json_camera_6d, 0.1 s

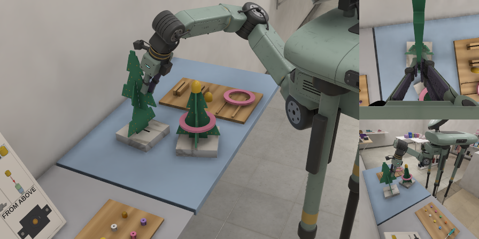R -103 -98 1404, -30 62 72, 57 -49 66, 4. Base. Camera 911, -6 -82 -57
{"arm": {"position": [-0.103, -0.098, 1.404], "rotation": [-0.763, -0.611, 0.210, 0.573, -0.489, 0.658], "gripper": 0.004}, "base": [0.000, 0.000, 0.000]}

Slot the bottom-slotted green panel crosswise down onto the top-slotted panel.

{"arm": {"position": [-0.103, -0.092, 1.408], "rotation": [-0.763, -0.612, 0.210, 0.573, -0.489, 0.658], "gripper": 0.000}, "base": [0.000, 0.000, 0.000]}
